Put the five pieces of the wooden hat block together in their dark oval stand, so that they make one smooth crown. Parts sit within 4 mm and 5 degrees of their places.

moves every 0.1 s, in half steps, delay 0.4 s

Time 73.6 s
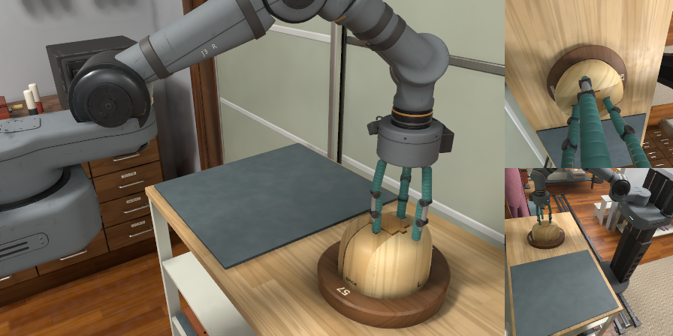C526 R560616422500600501459500409065e511512413

R495492506
R492498512
R491498514
R491498514
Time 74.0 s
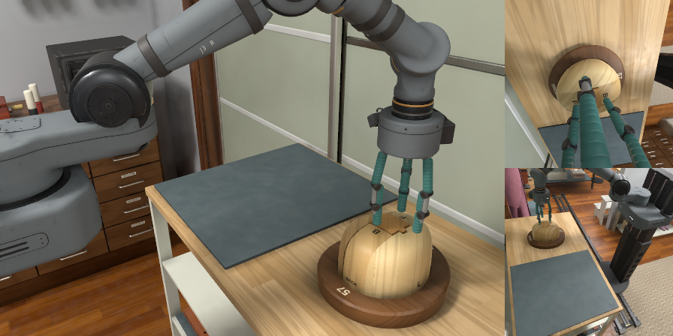C526 R560612422500600501459501409065e510509413

R492498512
R493504510
R496514505
R497522501
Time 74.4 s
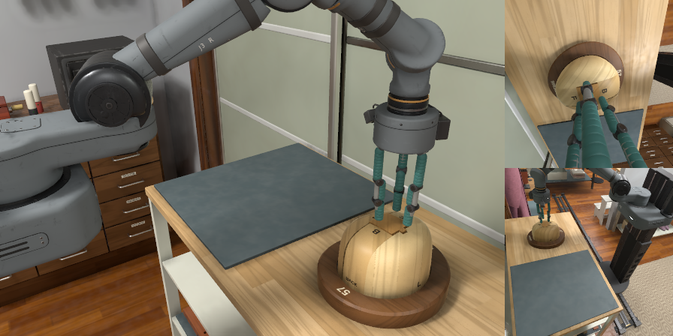C526 R558611425500600501458500409038e509508414

R500522500
R500520500
R500516500
R500510500
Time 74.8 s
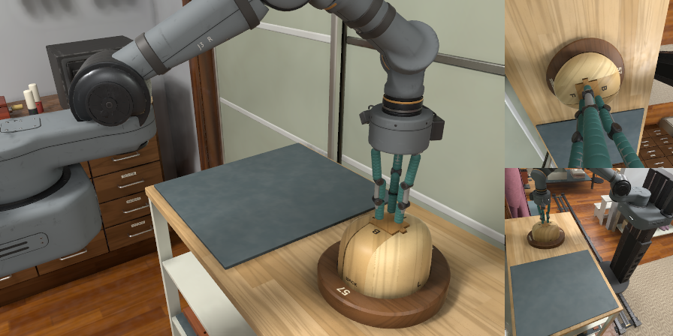C526 R557613426500600501459500409025e509508415

hold
hold
R502484501
R502460501500500500540
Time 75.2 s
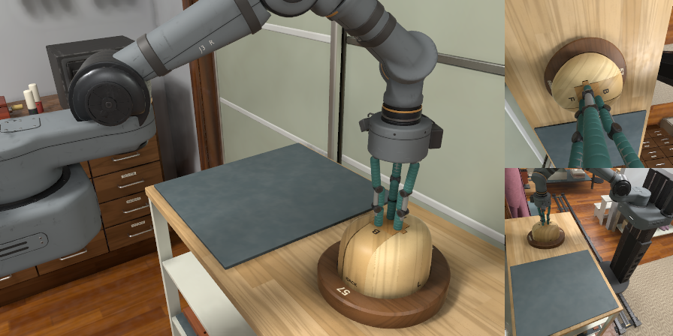C526 R557616426500600501458500409025e510510416

R502432501500500500540
R498420499500500500540
R498430499500500500540
R500452500499500502540
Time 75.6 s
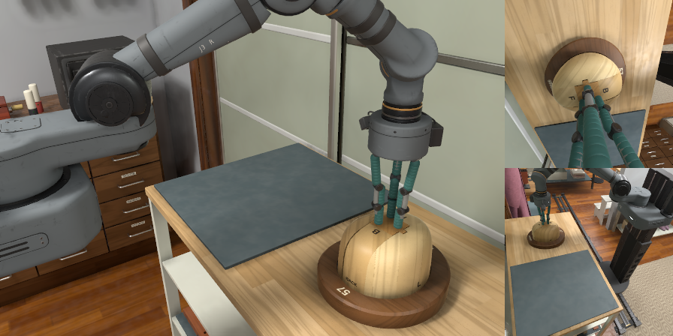C526 R558614426500600500459500409025e509509416

R503476499499500502540
R500494500499500502536
R498500499
hold
